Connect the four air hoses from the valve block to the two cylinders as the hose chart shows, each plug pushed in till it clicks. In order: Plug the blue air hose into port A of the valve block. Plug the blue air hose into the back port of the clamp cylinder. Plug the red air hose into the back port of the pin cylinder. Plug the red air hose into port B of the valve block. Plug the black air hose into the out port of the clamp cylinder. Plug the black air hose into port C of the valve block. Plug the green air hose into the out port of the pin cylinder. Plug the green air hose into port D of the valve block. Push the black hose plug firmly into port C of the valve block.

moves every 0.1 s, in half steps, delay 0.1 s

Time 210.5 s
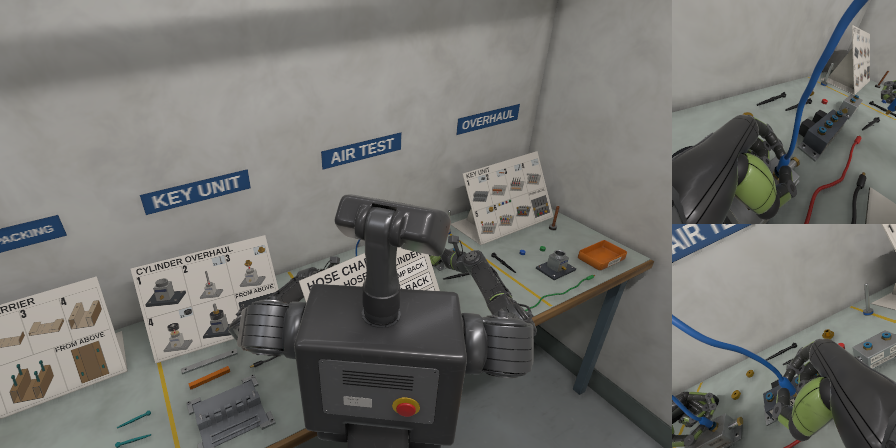C531 R555726558414550514514496599000t517537606i518559607m506546563r490543556l478542551e597698452 L505743553576564500495505400002t518465606i519442607m506455563r490457556l478458551e431706463

L495520489
L496520491
hold
L496518491
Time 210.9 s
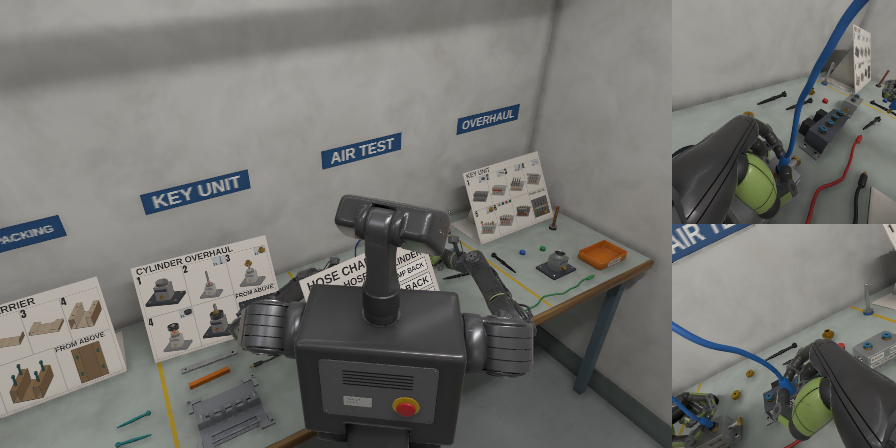C531 R555726558414550514514496599000t517537606i518559607m506546563r490543556l478542551e597698452 L505744553576565500495505400002t519465606i519442607m506455563r490457556l478458551e431706462

hold
hold
hold
Rt502510495i502490495 L497514488
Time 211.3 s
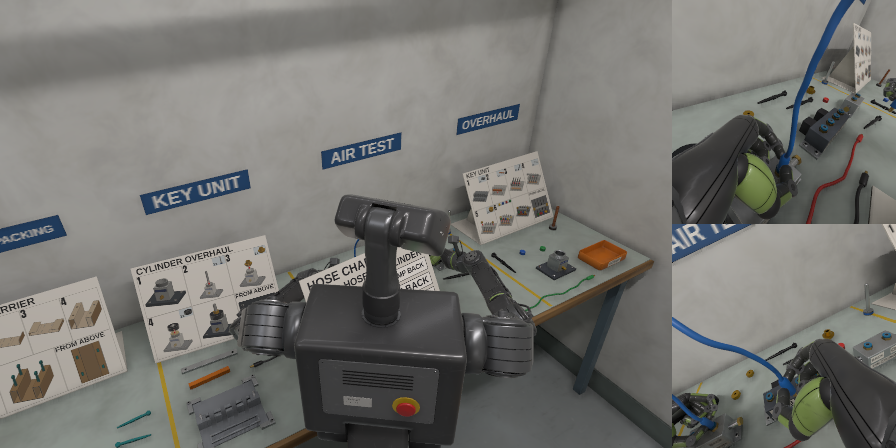C531 R555726558414550514514496599000t517537606i518559607m506546563r490543556l478542551e597698452 L505745554576565500495505400002t519465606i519442607m506455563r490457556l478458551e431706462

hold
hold
hold
L496510491t500485491i503516489
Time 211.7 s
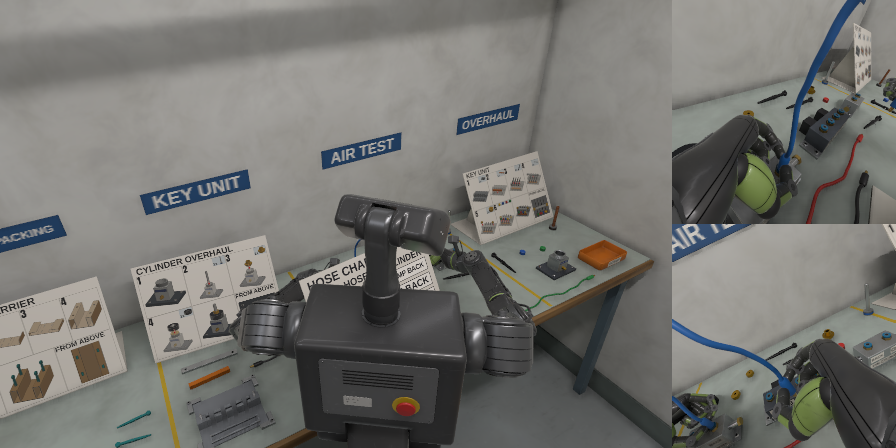C531 R555726558414550514514496599000t517537606i518559607m506546563r490543556l478542551e597698452 L505745553576565500495505400002t519465606i519442607m506455563r490457556l478458551e431706462

L496506491t500495497i501506497
Lt500501500i500499500
L495504489t500504500i500497500
L483496492t500506501i500495500
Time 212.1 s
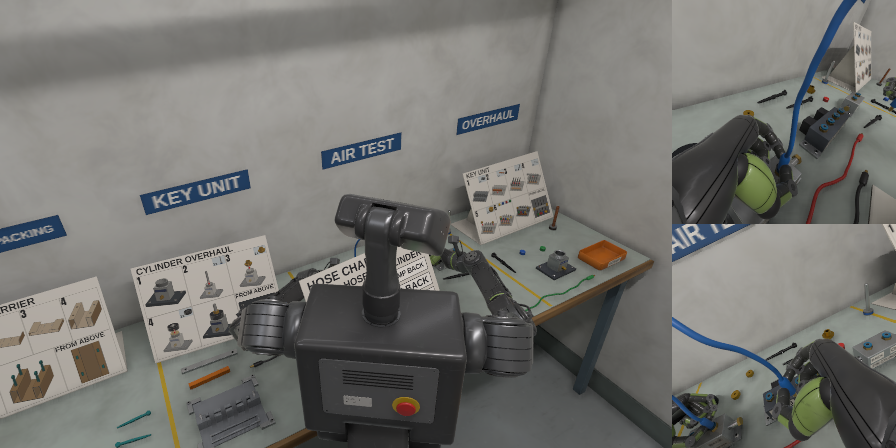C531 R555726558414550514514496599000t517537606i518559607m506546563r490543556l478542551e597698451 L505745553576565499495504400002t519465606i519441607m506455563r490457556l478458551e431706462

L471482496t499507502i499494500m500501505r500502503l501502502
L457472498500500500500t499504501m500501506r500503504l500501503
L452468496501502502500t499502500m500500506r500502506l501502506
R499500498500496500500 L440460490500502509500i499500500m500500506l500501504
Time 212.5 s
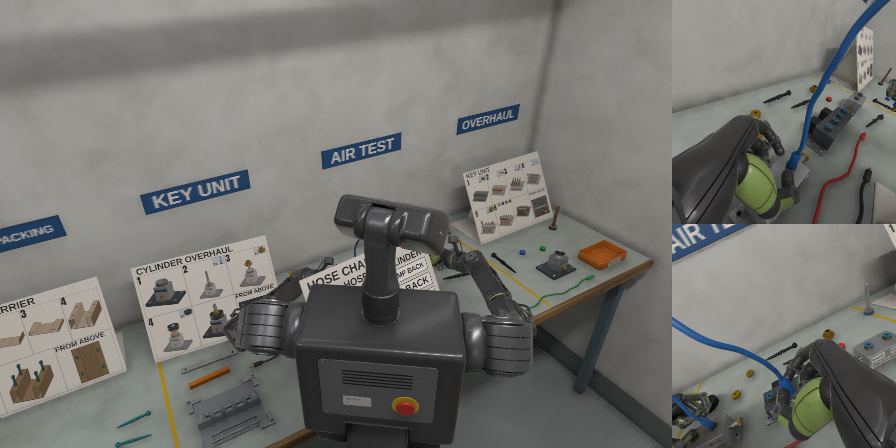C531 R555726558414550514514496599000t517537606i518559607m506546563r490543556l478542551e597698451 L499743552576565499495504400012t518472607i518434608m506456567r490459558l479459553e426705461

R498502496500494500500 L434450482501502517500m500500505
R497504495500492500500 L425440476504504527500m500501504r500500502l500500502
R499506494500492500500 L419434469503506534500r500500502
R505502491500492500500 L416430466503506536500r500500502
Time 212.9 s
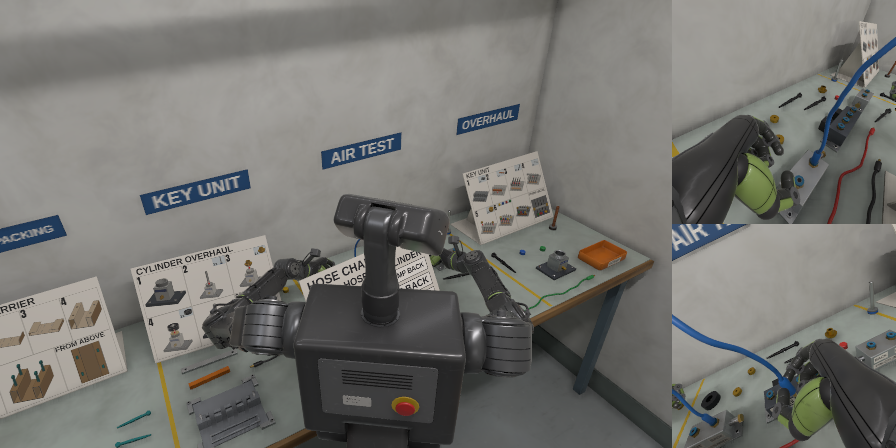C531 R555727557414550510509496600000t517537606i518559607m506546563r490543556l478542551e595697453 L482732549564576498492504400012t518472606i517434608m506457573r490460563l478460557e410695457

R509500487500492500500 L418432465503506536500m500500501r500500502l500500502
R513500485500494500500 L418432465503506536500r500500502
R516500486500494500500 L418432465502506537500
R521498484497494499500 L416432466503506539500
